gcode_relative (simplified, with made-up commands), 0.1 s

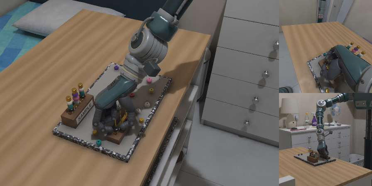R 527 40 42, -25 30 -92, 77 64 0, 9, tips 18 28 108, 18 61 109, 6 44 69, -10 41 62, -21 40 56. Base. Camera 276 401 571, 33 -66 -68, -90 -45 -1

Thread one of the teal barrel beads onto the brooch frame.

G91 G1 X0.8 Y0.9 Z9.4 A-1.6 B-0.6 C-2.7 S18.2
M100 (thumb) 0.4 1.2 0.2
M100 (middle) 0.0 0.0 1.2
M100 (little) 0.0 -0.5 1.1
